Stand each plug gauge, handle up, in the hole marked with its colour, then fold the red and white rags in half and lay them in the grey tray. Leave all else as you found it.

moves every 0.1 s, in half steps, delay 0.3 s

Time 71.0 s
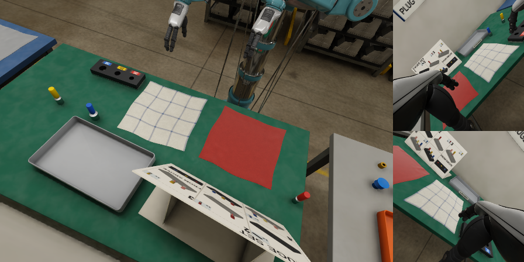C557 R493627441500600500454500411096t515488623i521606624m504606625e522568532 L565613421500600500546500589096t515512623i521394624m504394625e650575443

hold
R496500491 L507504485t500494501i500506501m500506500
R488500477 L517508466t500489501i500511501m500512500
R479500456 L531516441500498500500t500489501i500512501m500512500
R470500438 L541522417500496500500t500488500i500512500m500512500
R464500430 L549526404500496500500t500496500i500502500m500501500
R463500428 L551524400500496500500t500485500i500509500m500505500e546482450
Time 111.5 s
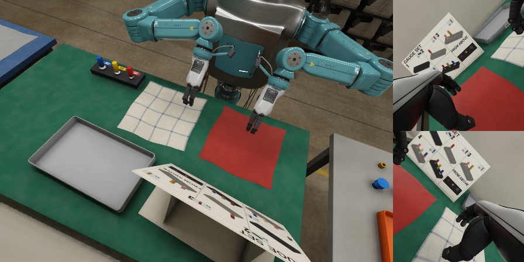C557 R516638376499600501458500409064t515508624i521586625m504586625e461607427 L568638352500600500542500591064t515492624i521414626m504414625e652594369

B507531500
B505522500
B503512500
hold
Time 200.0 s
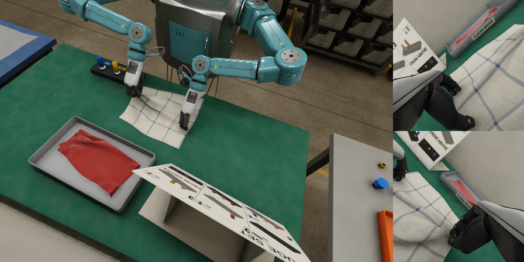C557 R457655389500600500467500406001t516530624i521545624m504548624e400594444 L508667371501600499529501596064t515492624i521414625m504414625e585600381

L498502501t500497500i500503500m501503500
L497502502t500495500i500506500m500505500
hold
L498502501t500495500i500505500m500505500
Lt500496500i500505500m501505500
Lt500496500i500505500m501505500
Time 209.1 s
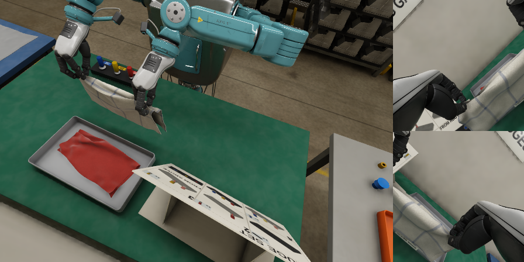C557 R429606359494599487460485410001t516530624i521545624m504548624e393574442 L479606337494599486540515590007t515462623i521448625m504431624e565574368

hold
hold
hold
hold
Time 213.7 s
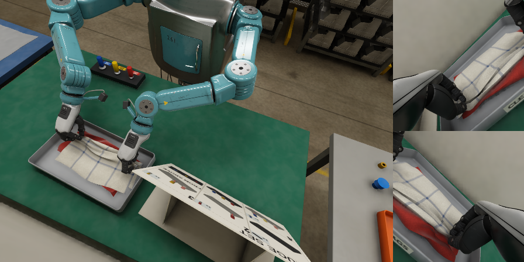C557 R412662341498600497460496409001t516531624i521545624m504548624e395603432 L463662320498600497540504592007t515462623i521448625m504431624e544603364

hold
R502502499
hold
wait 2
R501500504t500509498i499498499m500500499 L502500503t501496499i500504498
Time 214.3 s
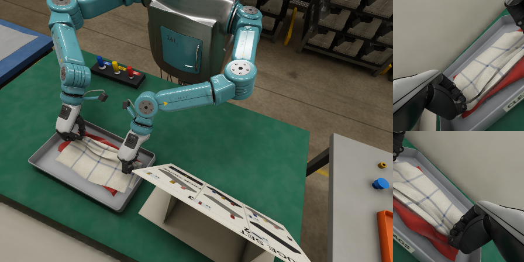C557 R412663341499600497460497409001t516531624i521545624m504548624e396603432 L463663320499600497540503592007t515462623i521448625m504431624e544603364

R503498508t500503499i500508502m500509501 L503498508t501503500i500496500
R504498509t500496500i501518502m500512500 L504496509t501511502i500486501m500500501
R504494509t499493501i500520502m500515501 L504492509t500514502i500484501
R503480508i499520500m500514501 L503480508
R504462509i499510500 L504464509i500494500
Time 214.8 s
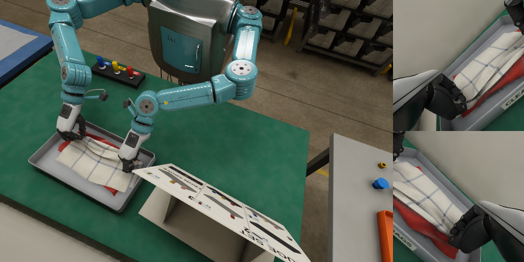C557 R413662342499600497460497408003t516533623i521549625m504553625e395603432 L464662321499600497540503592010t515463623i521446625m504431624e544603364

R505440511t500498500 L505442511
R508422514 L508424514e514456500
R510412525i500499500 L510412525e518446502
R515412538502500499500 L515410538502500499500e524450503
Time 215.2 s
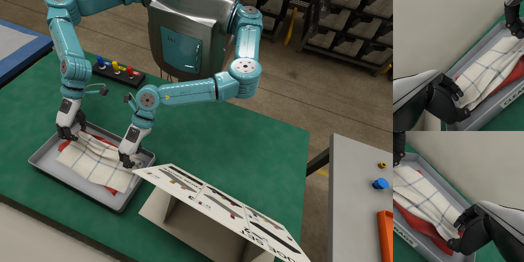C557 R413657344499600497460497409029t515525625i521570626m504568626e394601434 L464657323499600497540503592030t515475625i521431626m504431625e546600363

R523418553503500498500 L523418553503500498500e530456503
R526432560 L527432562505500497500e528460505
R523448553504500499500 L523450553e523466505
R517464537 L515466538503500498500
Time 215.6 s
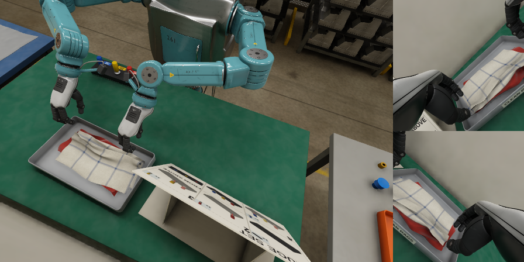C557 R416639350499600497460497408030t515524624i521569626m504569626e391592437 L467638330499600497540503592030t515476625i521431626m504431625e550591363

R508482519503500498500 L508484519
hold
L500500500
hold
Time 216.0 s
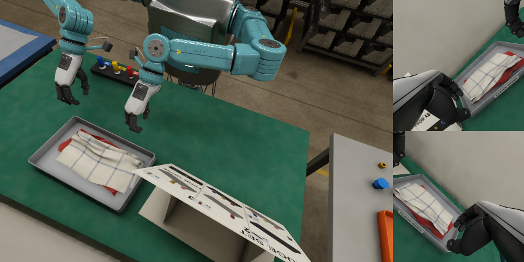C557 R421628360500600499460499408030t515524624i521569626m504569626e388586442 L472629340500600499540501592030t515476625i521431626m504431625e555584364

hold
hold
hold
hold
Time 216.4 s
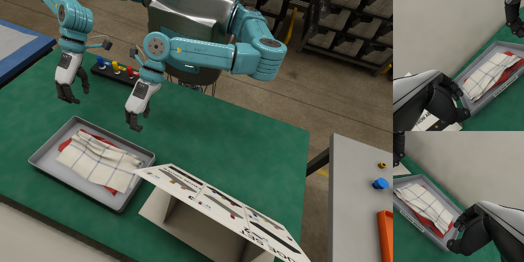C557 R421628360500600500460500408030t515524624i521569626m504569626e388586443 L472628340500600500540500592030t515476625i521431626m504431625e555583364

hold
hold
hold
hold
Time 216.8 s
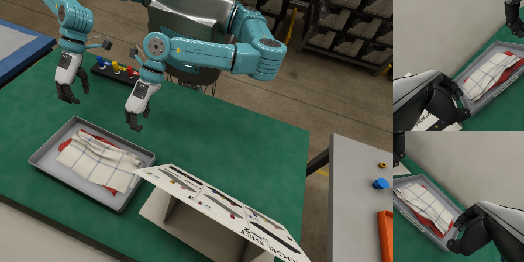C557 R421628360500600500460500408030t515524624i521569626m504569626e388586443 L472628340500600500540500592030t515476625i521431626m504431625e555583365

hold
hold
hold
hold
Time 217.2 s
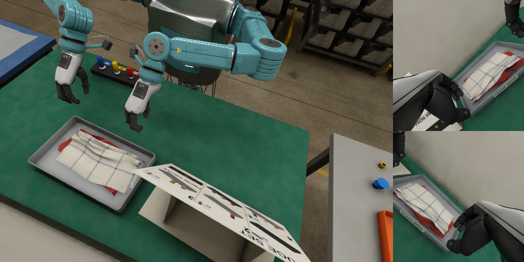C557 R421628360500600500460500408030t515524624i521569626m504569626e388586443 L472628340500600500540500592030t515476625i521431626m504431625e555583365

done
